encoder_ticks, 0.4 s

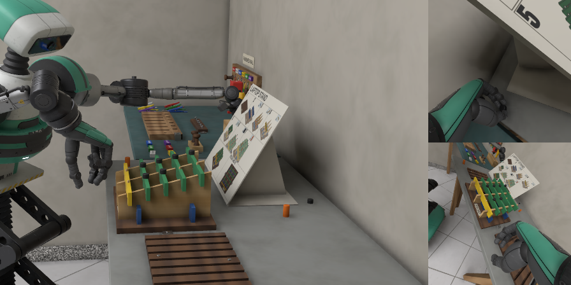R joints 98 77 -65 100 118 -82 -44, 494 -307 159, 0 0 -100, 35 94 0, 22, tips 15 28 124, 24 65 126, 6 65 125, -10 40 66, -21 39 60. L joints 73 72 -52 57 98 -59 -33, 590 592 12, 0 -1 -100, -99 15 -1, 9, tips 14 -32 125, 24 -56 126, 6 -57 126, -10 -40 66, -22 -39 59. Torso joints 146. Base. Camera 1144 -1356 531, -33 92 -23, 94 35 3
3164,2927,1309,3183,3391,1110,1543,22,15,28,124,24,65,126,6,65,125,-10,40,66,-21,39,60,2883,2868,1455,2692,3158,1379,1676,9,14,-32,125,24,-56,126,6,-57,126,-10,-40,66,-22,-39,59,146,0,0,2048

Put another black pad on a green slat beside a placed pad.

3165,2928,1310,3183,3391,1109,1543,22,15,28,124,23,66,125,6,65,125,-10,40,66,-21,39,60,2889,2884,1456,2719,3142,1375,1715,0,16,-49,120,22,-48,124,6,-52,123,-10,-40,63,-21,-39,56,146,0,0,2048
